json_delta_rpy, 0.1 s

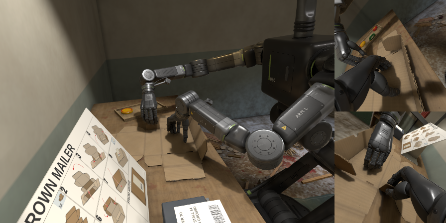R 589 -154 849, -6 4 -100, 7 100 3, 0, tips 14 38 125, 21 53 125, 4 53 125, -13 53 123, -28 55 109. L 479 -52 817, 1 0 -100, -25 97 -1, 71, tips 15 -3 125, 21 -90 125, 4 -90 125, -13 -91 122, -28 -92 108. Base. Camera 595 757 1277, -7 -92 -39, -99 10 -6

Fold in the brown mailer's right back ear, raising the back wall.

{"right": {"position": {"x": -10.2, "y": 0.3, "z": 0.9}, "rotation": {"roll": -0.1, "pitch": -2.1, "yaw": 0.0}, "thumb": {"thumb_x": 1.2, "thumb_y": 5.2, "thumb_z": -2.9}, "index": {"index_x": -0.1, "index_y": -2.6, "index_z": -1.0}, "middle": {"middle_x": 0.0, "middle_y": -1.6, "middle_z": -1.0}, "ring": {"ring_x": 0.3, "ring_y": -1.5, "ring_z": -0.2}}, "left": {"position": {"x": 0.2, "y": -0.3, "z": -0.2}, "grip": 0.81}}
